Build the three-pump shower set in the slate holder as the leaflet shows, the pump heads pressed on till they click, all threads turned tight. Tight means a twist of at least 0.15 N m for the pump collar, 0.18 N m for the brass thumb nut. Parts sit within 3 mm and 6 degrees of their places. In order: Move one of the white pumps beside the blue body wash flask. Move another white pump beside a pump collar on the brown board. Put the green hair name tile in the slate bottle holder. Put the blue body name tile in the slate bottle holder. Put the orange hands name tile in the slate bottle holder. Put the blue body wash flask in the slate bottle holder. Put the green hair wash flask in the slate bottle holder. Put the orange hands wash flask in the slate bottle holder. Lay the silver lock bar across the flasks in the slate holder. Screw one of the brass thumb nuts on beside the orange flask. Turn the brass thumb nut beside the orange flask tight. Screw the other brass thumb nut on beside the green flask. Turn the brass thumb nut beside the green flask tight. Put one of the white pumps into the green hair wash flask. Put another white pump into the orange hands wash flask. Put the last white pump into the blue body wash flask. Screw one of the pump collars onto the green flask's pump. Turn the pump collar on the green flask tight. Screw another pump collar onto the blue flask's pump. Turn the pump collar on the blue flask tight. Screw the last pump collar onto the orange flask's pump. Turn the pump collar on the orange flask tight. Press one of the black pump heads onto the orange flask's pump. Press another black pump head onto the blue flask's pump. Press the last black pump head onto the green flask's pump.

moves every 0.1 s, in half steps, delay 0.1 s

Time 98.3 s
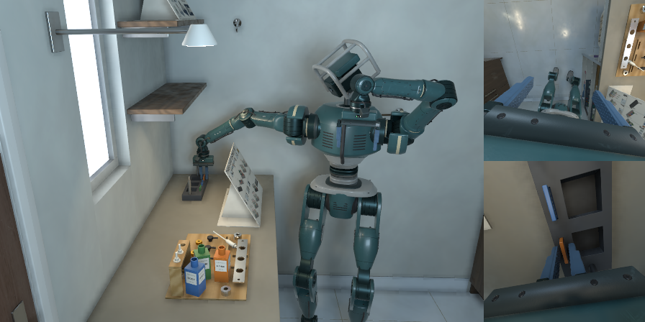C520 R444714774499600501400499505018e508623755 L601610587500600500405500532110e673567601

R500480498500500500540
R498462491500498500534
R493446480500496500500
R481430458500492500500
R472420437500488500500
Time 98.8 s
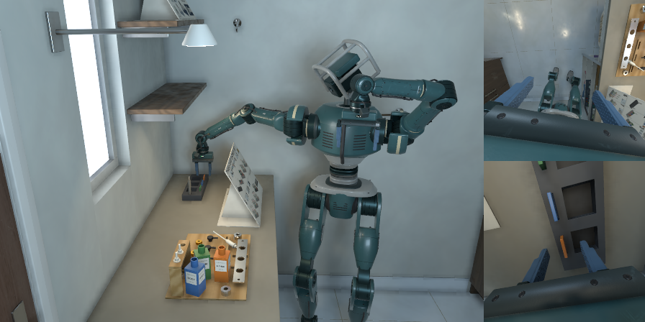C520 R444707772499600501400499504063e509617756 L601610588500600500405500532110e673567601

R468416422500486498500e493448486
R467418416499484498500
R474432407498482500500
R484450397500480500500
R498472384500478500500
